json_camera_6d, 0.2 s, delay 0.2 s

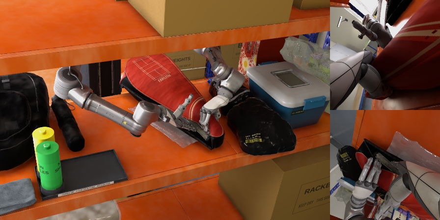R 121 -4 1718, 82 -49 29, 19 71 67, 104, tips 8 -14 132, 29 152 108, 5 164 111, -18 152 110. L 183 79 1736, -3 96 27, 82 -14 56, 25, tips 13 -17 134, 24 -59 133, 10 -57 138, -11 -72 132. Base. Camera 1064, 5 -83 -55
{"right": {"position": [0.121, -0.004, 1.718], "rotation": [0.533, 0.500, -0.682, 0.190, 0.715, 0.673], "gripper": 0.104, "thumb": [0.008, -0.014, 0.132], "index": [0.029, 0.152, 0.108], "middle": [0.005, 0.164, 0.111], "ring": [-0.018, 0.152, 0.110]}, "left": {"position": [0.183, 0.079, 1.736], "rotation": [-0.579, -0.238, 0.780, 0.815, -0.139, 0.562], "gripper": 0.025, "thumb": [0.013, -0.017, 0.134], "index": [0.024, -0.059, 0.133], "middle": [0.010, -0.057, 0.138], "ring": [-0.011, -0.072, 0.132]}, "base": [0.000, 0.000, 0.000]}

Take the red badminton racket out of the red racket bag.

{"right": {"position": [0.116, 0.003, 1.718], "rotation": [0.536, 0.491, -0.686, 0.195, 0.719, 0.667], "gripper": 0.104, "thumb": [0.008, -0.014, 0.132], "index": [0.029, 0.155, 0.105], "middle": [0.007, 0.164, 0.110], "ring": [-0.018, 0.153, 0.109]}, "left": {"position": [0.184, 0.079, 1.736], "rotation": [-0.582, -0.230, 0.780, 0.812, -0.121, 0.570], "gripper": 0.010, "thumb": [0.016, -0.048, 0.128], "index": [0.023, -0.053, 0.131], "middle": [0.006, -0.043, 0.131], "ring": [-0.012, -0.067, 0.130]}, "base": [0.000, 0.000, 0.000]}
